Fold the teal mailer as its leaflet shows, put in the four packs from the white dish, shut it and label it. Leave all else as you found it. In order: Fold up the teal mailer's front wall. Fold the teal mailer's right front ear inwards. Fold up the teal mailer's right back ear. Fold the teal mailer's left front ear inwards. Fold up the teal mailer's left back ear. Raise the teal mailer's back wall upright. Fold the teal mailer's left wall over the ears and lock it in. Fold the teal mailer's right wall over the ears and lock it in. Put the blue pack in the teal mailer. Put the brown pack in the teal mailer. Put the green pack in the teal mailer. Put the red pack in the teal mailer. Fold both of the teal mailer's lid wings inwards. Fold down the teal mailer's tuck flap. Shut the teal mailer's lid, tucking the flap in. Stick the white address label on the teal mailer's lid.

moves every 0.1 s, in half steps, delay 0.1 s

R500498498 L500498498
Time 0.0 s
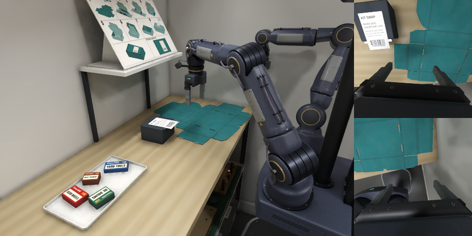C525 R601589539500600500557500582110e668528498 L519595500500600500557500582110e552536429

B495498500
B483495500
B467490500
B456486500
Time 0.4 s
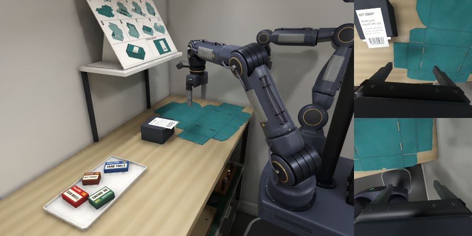C525 R607589537500600500557500582110e675528496 L525595498500600500557500582110e558536427

B451484501
R502500500 B456486501
B468490500
B485496500
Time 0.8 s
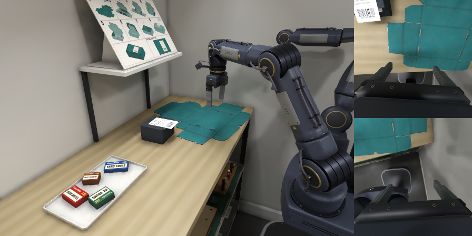C525 R626589531500600500557500582110e692528491 L544595492500600500557500582110e576536421

hold
L496502498
L500500498
hold
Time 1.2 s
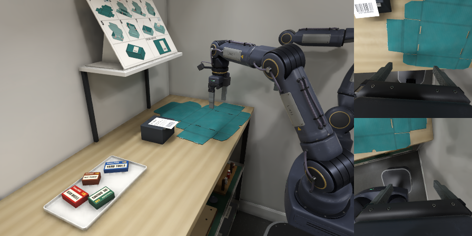C525 R625589531500600500557500582110e693528491 L543595492500600500557500582110e576536421

hold
hold
hold
R481510489500480500484 L494512526502500502500
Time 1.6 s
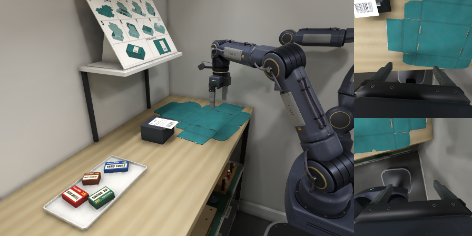C525 R626589531500600500557500582110e693528491 L544595492500600500557500582110e576536421

R461522478500458500468 L485528557504500504495
R448530475500448500500 L479540579504500506500
R446528475500446500460 L475542586504500508492
R448528473500446500500 L475544590506500508500
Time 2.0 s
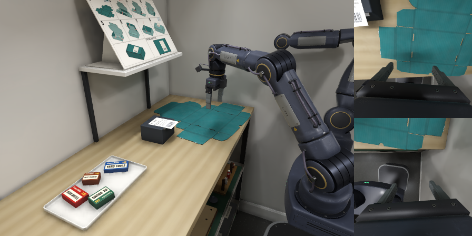C525 R616595527500600500527500596073e687528495 L540602507497600502557500582102e574545434

R448530473500446502473 L475544588506500508500
R450530475500446502500 L478536573506500508500
R450528475500446500482 L485526557
R448526473500446500500 L492512531
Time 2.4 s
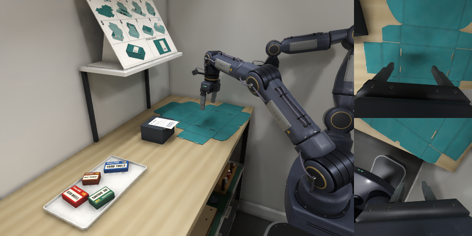C525 R606601522501600500488500599031e679528499 L535610523492600505557500582102e573559449

R448528473500448502482 L497504510502500502497
R448528473500446502500 L500498498
R450528475502448500485
R451526477502450500500
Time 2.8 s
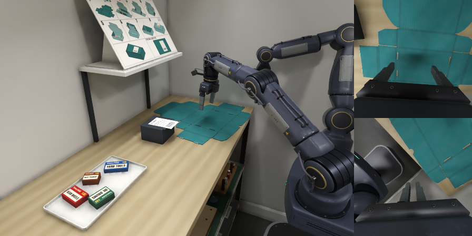C525 R593608516501600500447500585000e669528504 L535611524491599506557500582099e573561450

R459524478500456500500
R475514485500474502500
R492504492500490502500
hold
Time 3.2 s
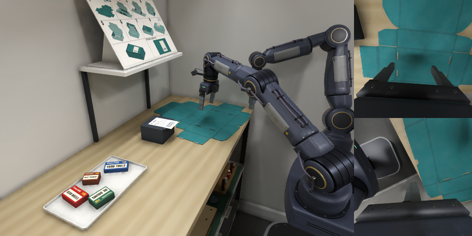C525 R589611514500600500434500575000e663529506 L535611524491599506557500582099e573561450

hold
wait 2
L502498496
R502496498 L502496496
hold
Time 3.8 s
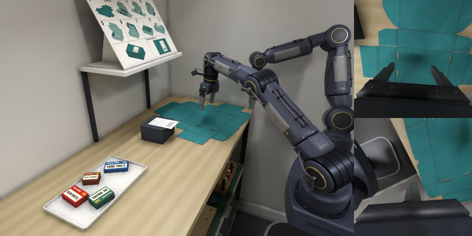C525 R589611514500600500434500575000e664529506 L535611524491599506557500582099e573561450

hold
hold
R498524498500490500500 L500524498
R498548500500480500500 L500552498
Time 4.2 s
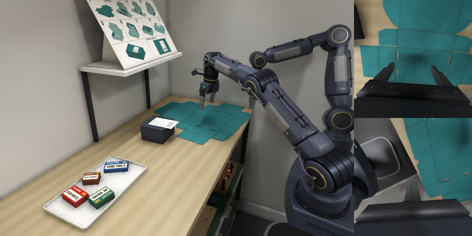C525 R589612514500600500432500574000e663530506 L535612524491599506557500582099e573560449

R496566502500474500500 L500572498
R496568502500474500500 L500574498
R496560502500478500500 L502564498
R496546502500484500500 L502548498
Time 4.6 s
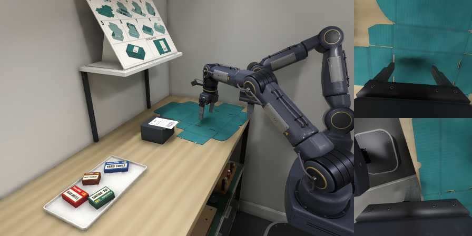C525 R588626515500600500421500561000e658532510 L535627524491599506557500582099e572561449

R498526498500490500500 L502538498
L500530498
R500498498 L500516496
hold
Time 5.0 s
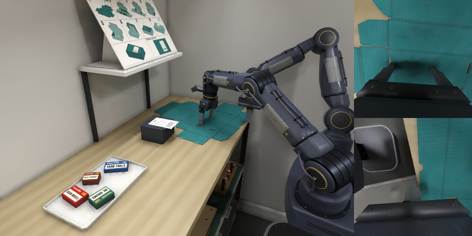C525 R588629515500600500418500557000e656533511 L535632524491599506557500582099e571562449

hold
hold
R513498485502494500500 L511514475500496498500
R526498472502488500500 L519514455500490500500
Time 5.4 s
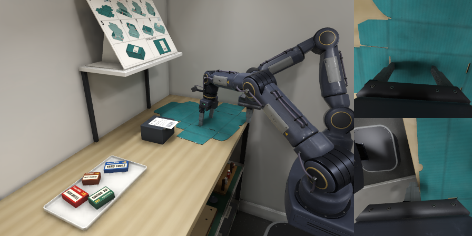C525 R588629515500600500417500556000e656532511 L535632523491599507557500582099e572560448

R532498464500486500500 L528514438498486498500
R530498466500486500500 L530514436498486498500
R517498479 L529514440498486498500
R508498492500496500500 L525514444500488498500
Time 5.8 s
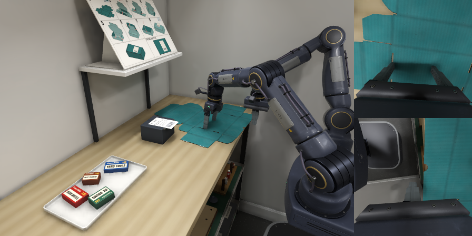C525 R594629509500600500413500549000e661531508 L540632513490599506549500587099e574550440

R500498498 L516514463
L507514480498496498503
hold
hold
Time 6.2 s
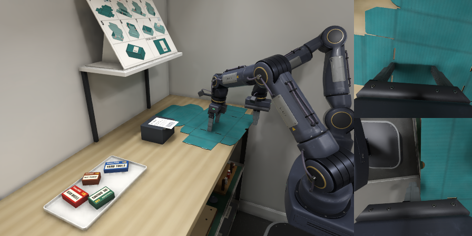C525 R594629509500600500412500548000e661531508 L543632509490599505546500589099e575547437

hold
hold
hold
R494510494500506500500 L500522494
R488520493500512500500 L500528494
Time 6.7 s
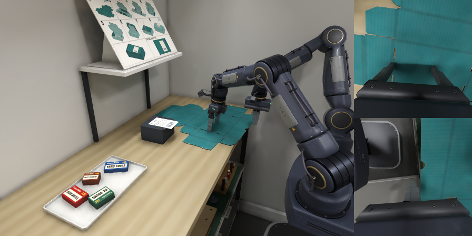C525 R593630508500600500413500550000e660531509 L542632509490599505546500589101e575547437

R490522495 L500530494
R492516498
R494508502
R490502505
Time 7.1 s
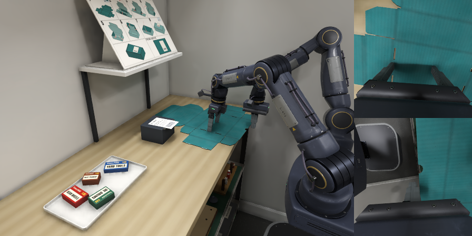C525 R591634508500600500415500553000e656532510 L542632509490599505546500589101e575547437

R488498507
R488496505
R492490502
R494484502502500504500
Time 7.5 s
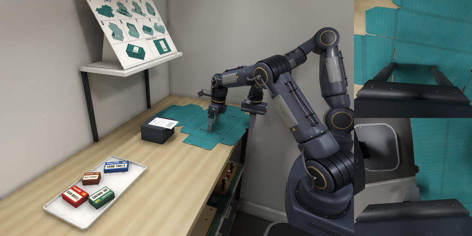C525 R590633509501600499415501553000e655533510 L542632509490599505546500589101e575547437

R494480502507500512500
R492480504513500521500
R490476505518500529500 L500530494500500498500
R488474507522500535500
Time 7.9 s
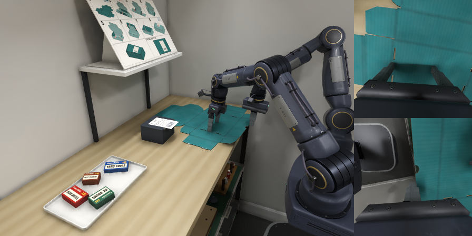C525 R589630509489599507416487552000e662530507 L542632509490599505546500589101e575547437

R484470509522500535500
R481470511522500535500
R475472513520500531500
R471474516516502529500
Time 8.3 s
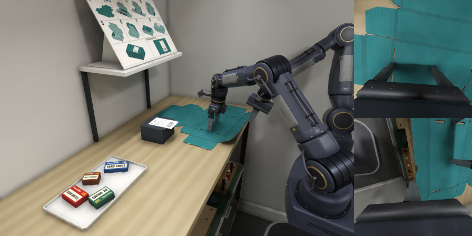C525 R587625511468592521421461548000e671528502 L542632509490599505545500589101e575547437

R465478520505508520500
R463484524493512510500
R470490528486516503500
R480494529484514499500
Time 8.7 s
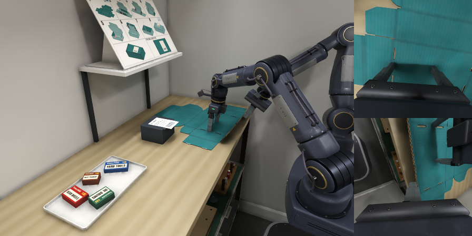C525 R581621515461590521429456555000e670528503 L542632509490599505545500589101e575547437

R486494529482514497500
R488496529482514497500
R488498533484514495500
R490502535484512493500
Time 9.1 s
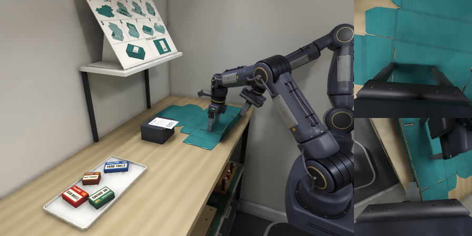C525 R579621520466593513433466566000e667529506 L542632509490599505545500589101e575547437

R492504535484512493500
R492504535484512493500
R486510537481520491500
R480516537479528489500
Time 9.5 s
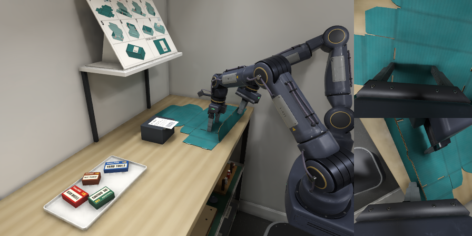C525 R577622527472596503438480576000e662532510 L542632509490599505545500589101e575547437

R480522529484534493500
R481526521490538497500
R487522513492540498500
R496514508492540500500
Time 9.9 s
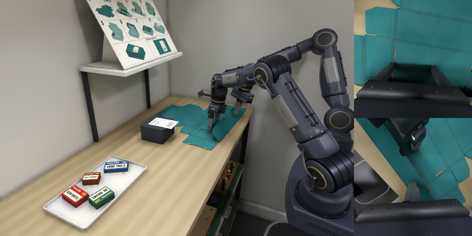C525 R573625530475597499458490590000e656534513 L542632509490599505545500589101e575547438

R510498503496540502500
R528486498502540502500
R544482497504540502500
R552486497504540504500
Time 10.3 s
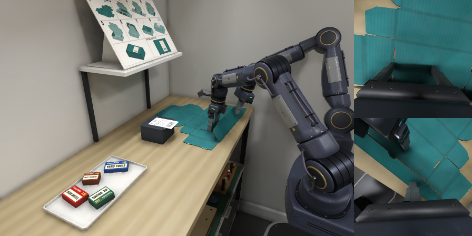C525 R578623530474596505484491598000e661531509 L542632509490599505545500589101e575547437

R559494509504540506500
R561506523502540506500
R561526543502538506500
R555542555500534504500
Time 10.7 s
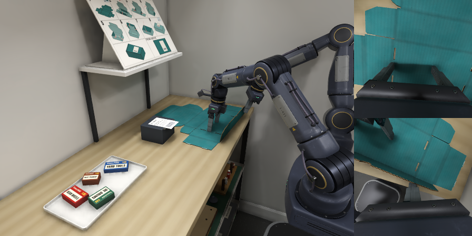C525 R590625535472595515513489599000e670529504 L542632509490599505545500589101e575547437

R534530538500522502500
R519522521
hold
hold
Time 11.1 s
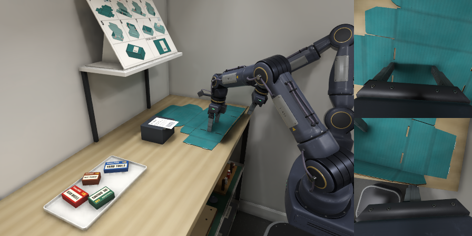C525 R595629540473595517523489597000e670529505 L542632509490599505545500589101e575547437

hold
hold
R496500498
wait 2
R498498498
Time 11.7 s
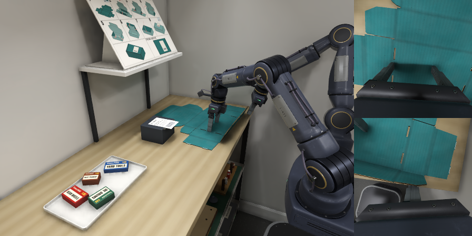C525 R594629539473595517522489597000e670529505 L542632509490599505545500589101e575547437

hold
hold
R475490517496512502500
R454480535492526506500
R452480529490530507500
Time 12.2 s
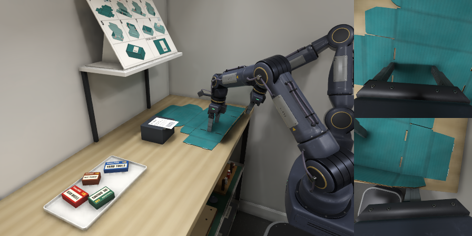C525 R590627543472595517530492595000e666530506 L542632509490599505545500589101e575547437

R461486512490530507500
R468488504492528504500
R468488500492526504500
R459488488494516504500
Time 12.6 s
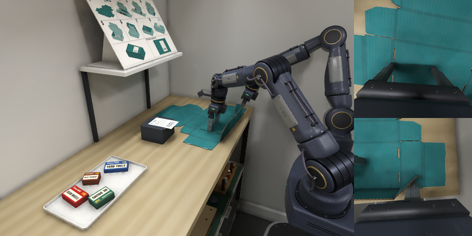C525 R583625545473595516549499587000e661530508 L542632509490599505545500589101e575547437

R453486477496506504500
R454488463490500507500
R463492456485500511500
R477498451485500515500
